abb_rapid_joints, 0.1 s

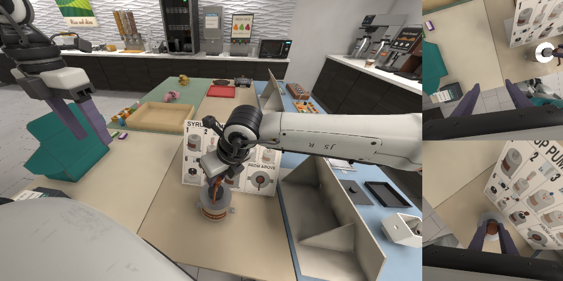R joints 103 -4 -100 92 -87 64 35, 385 164 200, 13 27 -96, 89 -47 -1, 32. L joints 67 106 -34 119 -66 115 -144, 241 459 356, 0 0 -100, 25 -97 0, 74. Torso joints 390. Base. Head 30 40. Camera 144 42 589, 66 38 -64, 50 -87 0
T_ROB_R: MoveAbsJ [102.9,-3.9,-99.9,92.2,-86.8,64.3,34.6], vmax, fine, tool0;
T_ROB_R: g_MoveTo 32.5;
T_ROB_L: MoveAbsJ [67.2,106.5,-34.3,119.4,-65.8,115.1,-143.8], vmax, fine, tool0;
T_ROB_L: g_MoveTo 73.9;
Set_torso [390.0];
Set_base [0.0,0.0,0.0];
Set_head [29.9,40.0];

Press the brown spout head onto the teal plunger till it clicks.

T_ROB_R: MoveAbsJ [102.7,-4.1,-100.1,92.0,-87.0,64.3,34.5], vmax, fine, tool0;
T_ROB_R: g_MoveTo 22.7;
T_ROB_L: MoveAbsJ [67.2,106.4,-34.4,119.3,-65.9,115.1,-143.9], vmax, fine, tool0;
Set_head [29.8,40.0];
